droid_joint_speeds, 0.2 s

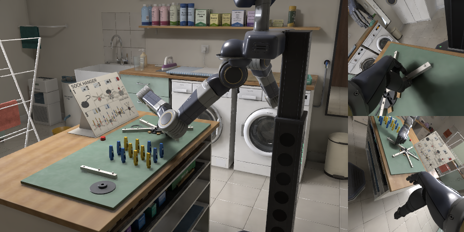R joints 106 43 -50 111 86 -116 -53, 270 -402 172, 0 0 -100, 71 71 0, 96, tips 15 -12 123, 21 106 124, 4 106 125, -13 107 122, -28 104 102. L joints 18 49 -59 69 79 -93 -82, 445 18 39, 0 -2 -100, 52 85 -2, 3, tips 16 -33 124, 16 -58 125, 7 -45 62, -10 -43 56, -22 -42 51. Torso joints 614. Base. Camera -249 1390 603, 42 -86 -30, -90 -43 -1

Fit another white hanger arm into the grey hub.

[0.00, 0.00, 0.00, 0.01, 0.00, 0.00, 0.00, 0.00, 0.000, 0.000, 0.000, 0.000, 0.000, 0.000, 0.000, 0.000, 0.000, 0.000, 0.000, 0.000, 0.000, 0.000, 0.000, -0.12, 0.10, -0.01, -0.19, 0.09, -0.14, -0.33, 1.00, 0.000, 0.000, 0.000, 0.000, 0.000, 0.000, 0.000, 0.000, 0.000, 0.000, 0.000, 0.000, 0.000, 0.000, 0.000, 0.000, 0.000, 0.000, 0.00]
